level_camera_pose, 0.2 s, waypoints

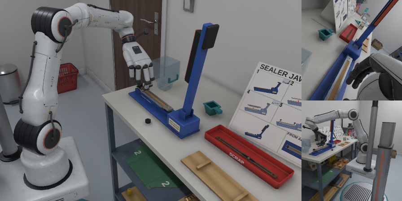R -32 565 1081, 0 100 1, 53 1 -85, 37, tips 21 37 177, 34 95 178, 9 96 178, -14 57 94, -30 56 84. Base. Camera 670, 1 52 86, 100 -1 0
R492641520500600501553501415037t500500500i500500500m500500500r500500500l500500500 B500500500

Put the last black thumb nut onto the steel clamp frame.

R493641511500600500565500424037l501500500
